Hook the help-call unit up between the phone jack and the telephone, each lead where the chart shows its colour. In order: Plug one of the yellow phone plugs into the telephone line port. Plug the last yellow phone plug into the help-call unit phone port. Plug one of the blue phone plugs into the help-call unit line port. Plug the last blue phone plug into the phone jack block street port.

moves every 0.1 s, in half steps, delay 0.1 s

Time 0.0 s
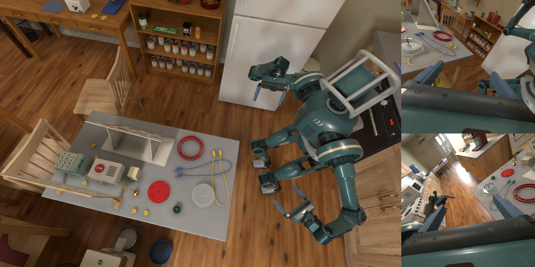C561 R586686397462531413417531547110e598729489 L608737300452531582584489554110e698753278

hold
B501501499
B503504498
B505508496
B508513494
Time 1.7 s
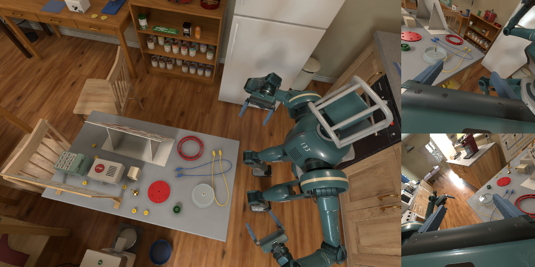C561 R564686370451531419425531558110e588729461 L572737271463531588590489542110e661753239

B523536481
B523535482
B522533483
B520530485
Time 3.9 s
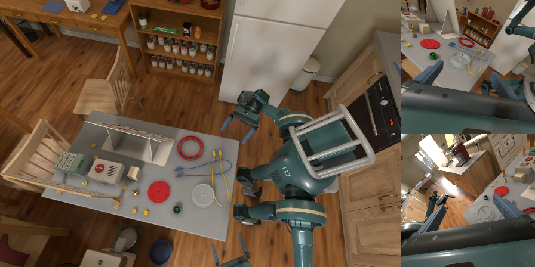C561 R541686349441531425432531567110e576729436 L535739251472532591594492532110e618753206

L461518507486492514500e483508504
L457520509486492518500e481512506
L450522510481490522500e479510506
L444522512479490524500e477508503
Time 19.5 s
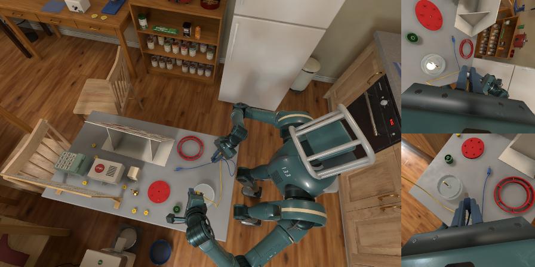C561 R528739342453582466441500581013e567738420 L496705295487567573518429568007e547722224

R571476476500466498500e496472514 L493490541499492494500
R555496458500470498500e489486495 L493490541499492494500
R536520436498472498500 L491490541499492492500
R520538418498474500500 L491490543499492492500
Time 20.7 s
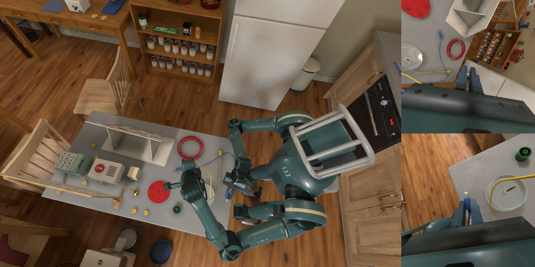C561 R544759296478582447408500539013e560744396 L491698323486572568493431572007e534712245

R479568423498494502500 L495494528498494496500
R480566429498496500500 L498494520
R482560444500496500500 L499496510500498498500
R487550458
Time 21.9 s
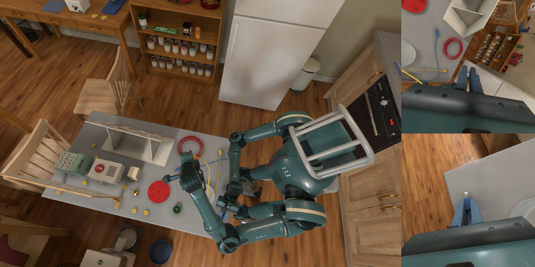C561 R538783275481582446406500534013e563751378 L490697329486573567488431572007e533709251

R500500502500500500517
hold
R500500500
hold
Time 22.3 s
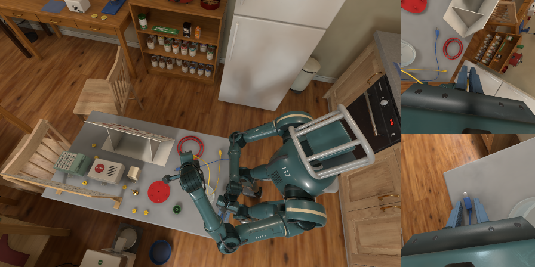C561 R538783276481582446406500534030e563751378 L490697329486573567488431572007e533709251

R500498500
R503486508
R506470519
R510454531
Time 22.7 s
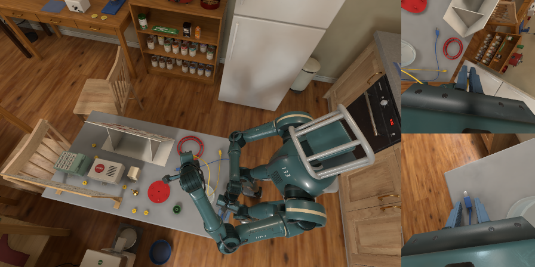C561 R538781277481582446406500534030e563751379 L490697328486573567488431572007e533709251

R513442544
R514430552
R513424558
R513422564
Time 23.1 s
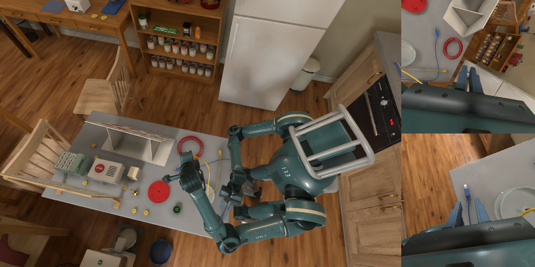C561 R541767287480582446406500534030e560747386 L490697329486573567488431572007e533709251

R514418568
R514418568
R514418568e497468542
R514420566
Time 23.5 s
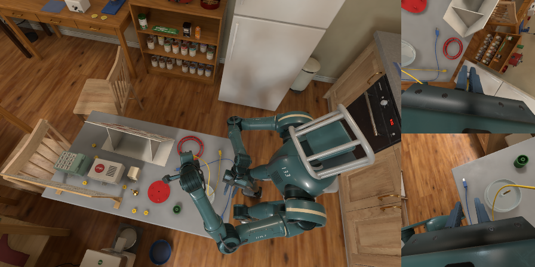C561 R544749302480582446406500534030e558740397 L490697329486573567488431572007e533709251

R511420564500502498510
R505426559498506496500
R498432550497510494500
R488442537493516491500
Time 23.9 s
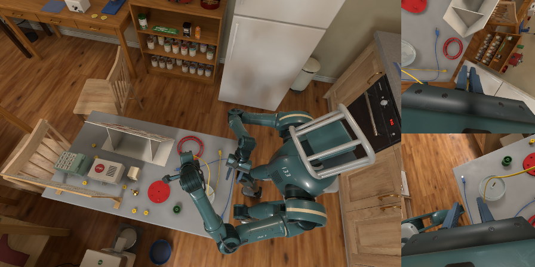C561 R546733315480581445407502536040e558733405 L490697329486573567488431572007e533709251

R477452523489524489500 L500500500
R472460517487530488500
R468464512487532486500
R466464512486532486500
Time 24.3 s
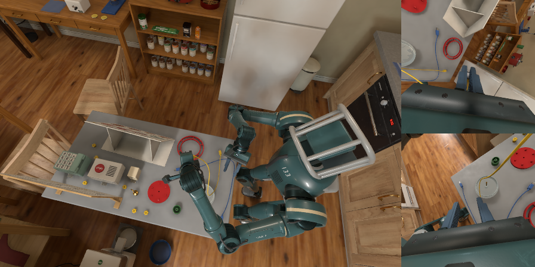C561 R542722320476579443416513553040e558728409 L490697329486573567487431572007e533709251

R466464512486530486500
R468464512485530488500
R468464512485532488500
R466464512486532486500
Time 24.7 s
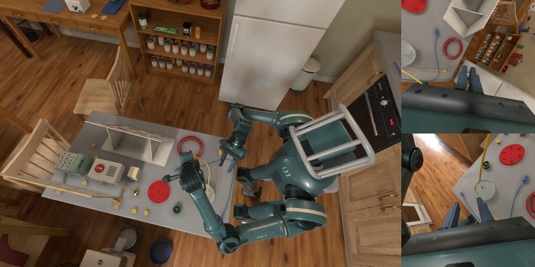C561 R534714323471575441432527568040e557726409 L490697329486573567488431572007e533709251

R466466512487532486500
R468464512487532486500
R468464512486530486500
R468464514485530488500e495488493
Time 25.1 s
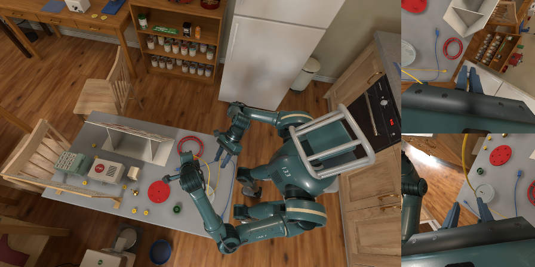C561 R527707326465573441454541579040e556722409 L490697329486573567488431572007e533709251

R468466514487532488500
R468466512487532486500
R468464512486532486500
R466464514486532486500
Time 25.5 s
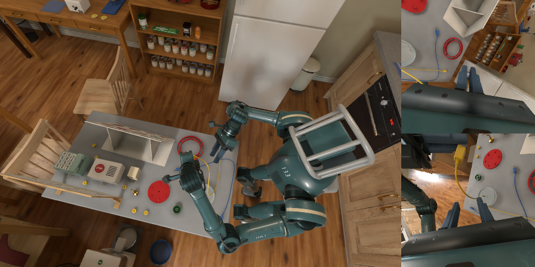C561 R520699329458571443478553582040e555718408 L490697329486573567488431572007e533709251

R466466514485530488500
R468466514485530488500
R470464515487532488500
R470466515487530488500
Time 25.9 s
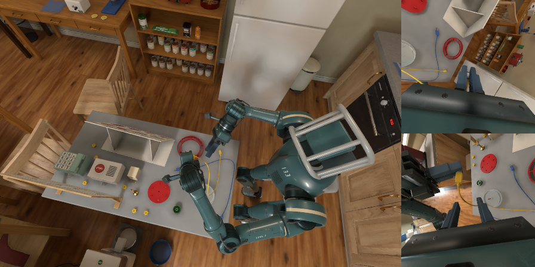C561 R513691332452569446503563578040e554713407 L490697329486573567488431572007e533709251

R472470513487526488500
R475474511491522491500
R481480510495514495500
R487486507496508498500
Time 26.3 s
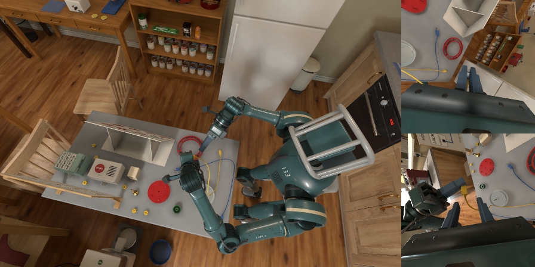C561 R508685334448569450522568570040e554707405 L490697329486573567488431572007e533709251

R494492503
hold
hold
R500500500
hold
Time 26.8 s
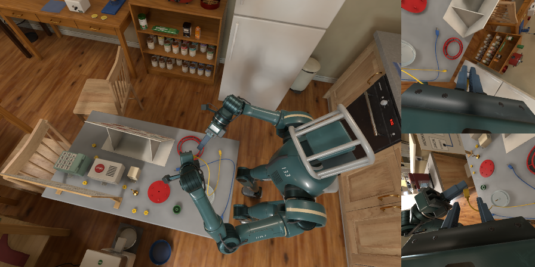C561 R506683335448569450524568569040e554706404 L490697329486573567488431572007e533709251

R496504496500500500492
R491512489
R484520480
R477530473
R475534469
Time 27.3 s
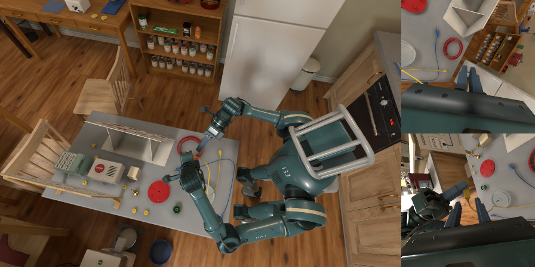C561 R505686333447569450524568569032e553707403 L490697329486573567488431572007e533709251

R477530473
R482524480
R489518489
R495510493502498500468
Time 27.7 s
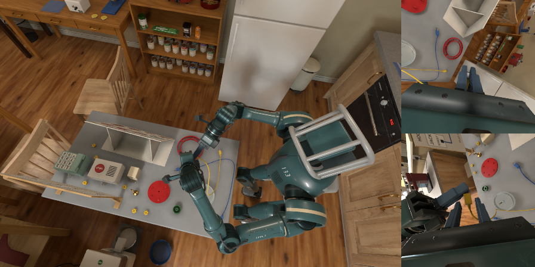C561 R500692327448569450524568569032e552710400 L490697328486573567488431572007e533709251

R496504496
hold
hold
hold
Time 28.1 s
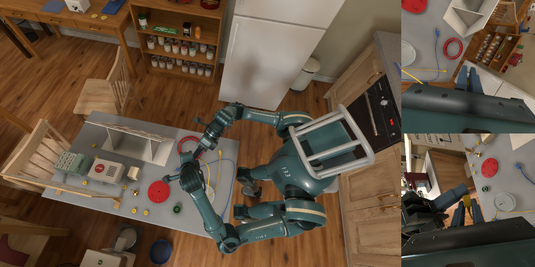C561 R499694326448569450524568570015e552710399 L490697328486573567487431572007e533709251

hold
R500500500
hold
hold
L500500500500500500519
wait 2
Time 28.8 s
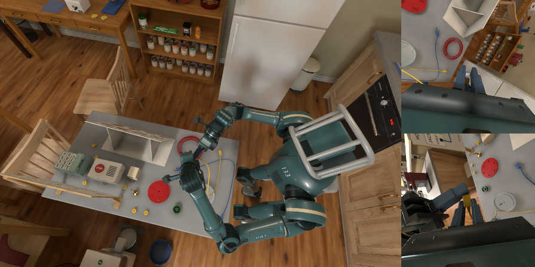C561 R499694326448569450524568570015e552710399 L490697328486573567488432572017e533709251

hold
L500496496
L502486486
L507476475
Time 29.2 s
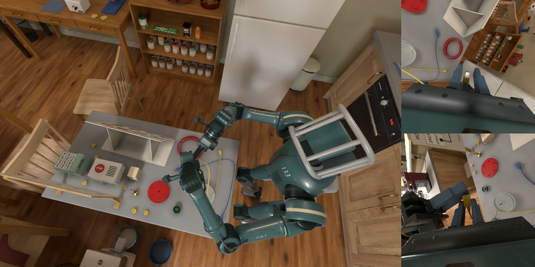C561 R499694326448569450524568570015e552710399 L490696328486573567488432572026e533709251

L518476466
R500500504500500502500 L530488465
R496504514502500502500 L546512469
R491506529504500504500 L559540477
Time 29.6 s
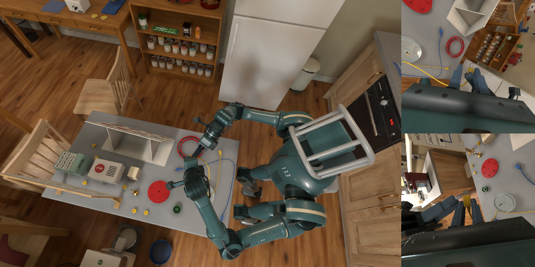C561 R499694327447569450523568570015e552711399 L495693321486573567488431572026e534708246

R487510543505498507500 L571562482
R484512552505496509500 L578574485
R481514556507498509500e512524532 L580578487
R481514560509498509500e514520532 L578576489498502500518e535556458
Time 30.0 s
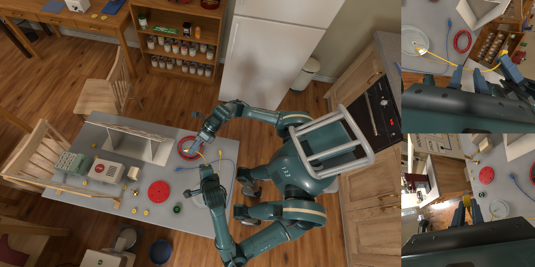C561 R495696336444568452518567572015e554713405 L511706317485573567488431572026e539719235

R481516560509496509500 L571572494498506500500e534548466
R479514562507496511500 L560564505496510504500
R481514560507498511500 L546550518493518507500
R481514560507498509500 L533542530491524509500
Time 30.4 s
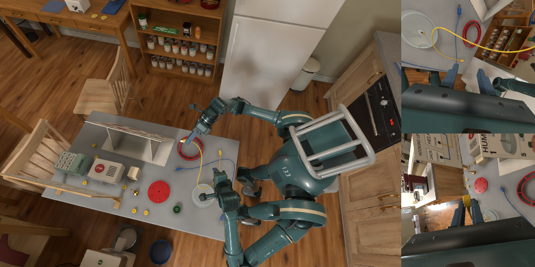C561 R491699349440566454511563576015e557717413 L525721317487574566493433574044e547729227

R481514560507498509500 L521534541488530513500
R481514558507498509500 L515530546488532515500
R483512556507496509500 L513526546488532515500
R484512548507498509500 L513526546488532515500
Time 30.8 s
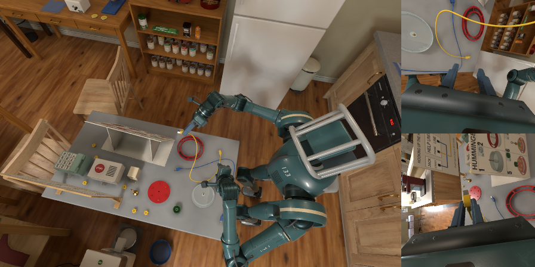C561 R487702362436564457506560580015e562720421 L530728326494578562516440578044e544732233

R488510535505498507500 L513526546488532515500
R493504521 L513528546488532515500
R497502510 L513528546488534517500
L513526546488532517500
